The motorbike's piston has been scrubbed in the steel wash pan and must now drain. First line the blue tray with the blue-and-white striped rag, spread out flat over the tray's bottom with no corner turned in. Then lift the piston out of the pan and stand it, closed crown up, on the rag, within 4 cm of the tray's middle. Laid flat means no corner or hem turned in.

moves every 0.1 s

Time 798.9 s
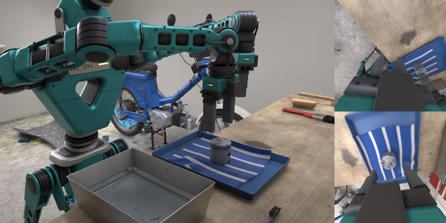C518 R534568439500600500434500425078e461513428 L557562484500600500506500400034e541520555

R469466503
R468473504
R474480503
R484487502
R493495501
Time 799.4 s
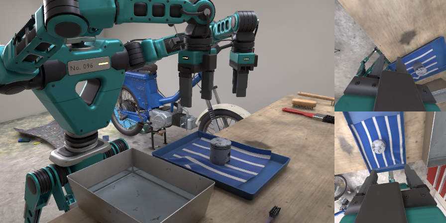C518 R520554440500600500434500425078e449500419 L557561484500600500506500400034e541520555

hold
hold
hold
R500500500
hold
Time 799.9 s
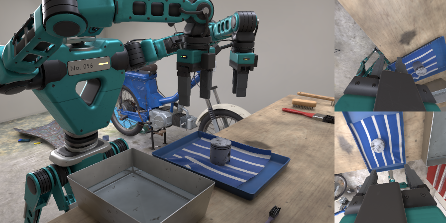C518 R519554440500600500434500425078e449499419 L557561484500600500506500400034e541520555

hold
hold
hold
hold
hold
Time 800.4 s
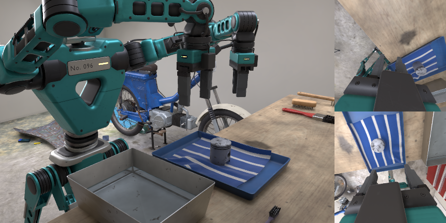C518 R519554440500600500434500425078e449499419 L557561484500600500506500400034e541520555

hold
hold
hold
hold
hold
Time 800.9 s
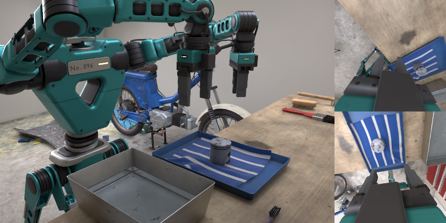C518 R519554440500600500434500425078e449499419 L557561484500600500506500400034e541520555

hold
hold
hold
hold
hold
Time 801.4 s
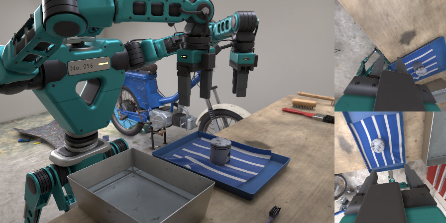C518 R519554440500600500434500425078e449499419 L557561484500600500506500400034e541520555

done
